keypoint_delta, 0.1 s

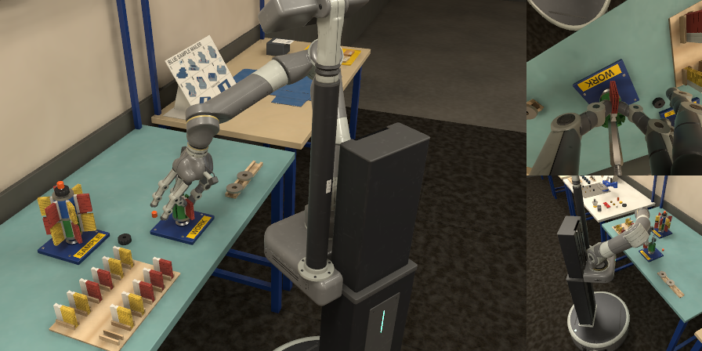R -230 861 1305, -23 97 9, -77 -12 -63, 3, tips 0 -14 175, 30 95 176, 0 12 177, -30 95 176. Base. Camera 986, 0 51 86, 100 1 0

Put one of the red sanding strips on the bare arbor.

R500505500496499496503500502t500518491i500501499m500471485r500500500
